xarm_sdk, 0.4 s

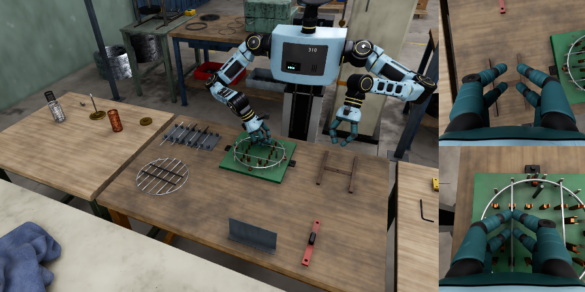R 431 -81 49, 2 57 -82, 100 -3 1, 0, tips 19 -6 130, 19 7 130, -19 8 131, -19 -8 131. L 491 214 165, 51 -12 -85, -22 -98 0, 14, tips 19 15 131, 19 -15 131, -19 -15 131, -19 15 131. Base. Camera 1482 167 871, -72 -32 -61, -37 93 -6
right.set_servo_cartesian([430.7, -80.8, 49.4, 179.4, -34.9, 88.6])
right.set_gripper_position(0)
right.move_thumb(18.6, -6.4, 130.4)
right.move_index(18.6, 6.8, 130.1)
right.move_middle(-18.6, 8.2, 130.8)
right.move_ring(-18.6, -8.4, 130.9)
left.set_servo_cartesian([491.4, 213.9, 164.9, 179.9, -31.7, -12.6])
left.set_gripper_position(109)
left.move_thumb(18.6, 15.2, 130.7)
left.move_index(18.6, -15.3, 131.1)
left.move_middle(-18.6, -15.2, 131.3)
left.move_ring(-18.6, 15.2, 131.0)
base.move(0.0, 0.0, 0.0)

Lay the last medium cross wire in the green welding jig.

right.set_servo_cartesian([430.8, -80.8, 48.9, 179.4, -34.9, 88.6])
right.set_gripper_position(32)
right.move_thumb(18.6, -12.4, 131.4)
right.move_index(18.6, 11.8, 131.1)
right.move_middle(-18.6, 12.2, 130.8)
right.move_ring(-18.6, -12.4, 130.9)
left.set_servo_cartesian([491.3, 214.0, 165.0, 179.9, -31.7, -12.6])
left.set_gripper_position(106)
left.move_thumb(18.6, 15.6, 130.7)
left.move_index(18.6, -15.0, 131.0)
left.move_middle(-18.6, -15.1, 131.4)
left.move_ring(-18.6, 14.6, 130.9)
base.move(0.0, 0.1, 0.0)
